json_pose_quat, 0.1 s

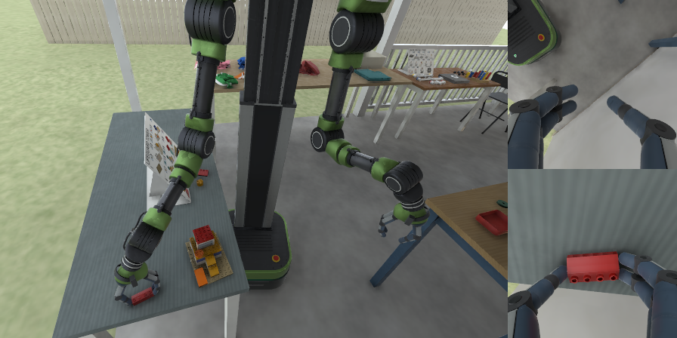R 563 -427 19, 16 9 -98, -51 86 0, 62, tips 0 -39 145, 12 41 147, -12 39 147. L 459 402 220, 0 0 -100, 57 82 0, 38, tips 0 28 146, 12 -27 146, -12 -27 147. Base. Camera 916 -137 879, -76 8 -65, 4 100 8
{"right": {"position": [0.563, -0.427, 0.019], "rotation": [0.091, -0.261, 0.961, 0.024], "gripper": 0.062, "thumb": [0.000, -0.039, 0.145], "index": [0.012, 0.041, 0.147], "middle": [-0.012, 0.039, 0.147]}, "left": {"position": [0.459, 0.402, 0.220], "rotation": [0.002, 0.300, 0.954, 0.000], "gripper": 0.038, "thumb": [0.000, 0.028, 0.146], "index": [0.012, -0.027, 0.146], "middle": [-0.012, -0.027, 0.147]}, "base": [0.000, 0.000, 0.000]}

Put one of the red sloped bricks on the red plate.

{"right": {"position": [0.562, -0.427, 0.019], "rotation": [0.091, -0.261, 0.961, 0.023], "gripper": 0.060, "thumb": [0.000, -0.040, 0.145], "index": [0.012, 0.038, 0.146]}, "left": {"position": [0.460, 0.402, 0.220], "gripper": 0.037, "thumb": [0.000, 0.027, 0.145], "index": [0.012, -0.026, 0.146]}}
